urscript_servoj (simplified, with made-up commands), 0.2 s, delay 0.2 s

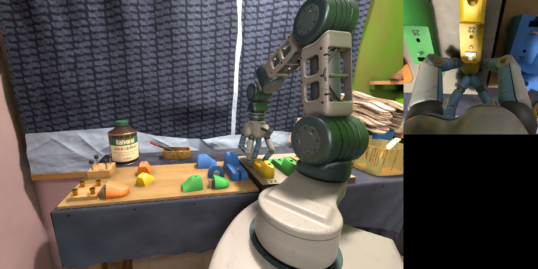R joints 102 -59 5 126 0 48 -41, 243 -367 42, 0 -1 -100, 100 -3 0, 30, tips 0 -39 157, 36 0 157, 0 10 148, -12 0 149. Torso joints 446. Base. Camera 55 339 324, 51 -82 -25, -85 -53 1
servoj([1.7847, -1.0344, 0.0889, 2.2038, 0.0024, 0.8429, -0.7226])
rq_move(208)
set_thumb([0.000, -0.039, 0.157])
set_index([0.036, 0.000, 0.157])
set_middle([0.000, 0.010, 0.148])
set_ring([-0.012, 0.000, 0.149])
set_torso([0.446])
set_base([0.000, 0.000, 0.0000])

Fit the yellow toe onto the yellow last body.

servoj([1.7757, -1.0268, 0.0347, 2.1724, 0.0023, 0.9297, -0.7214])
rq_move(200)
set_thumb([0.000, -0.042, 0.157])
set_index([0.040, 0.000, 0.157])
set_middle([0.000, 0.013, 0.148])
set_ring([-0.015, 0.000, 0.150])
set_base([0.000, 0.000, -0.0002])
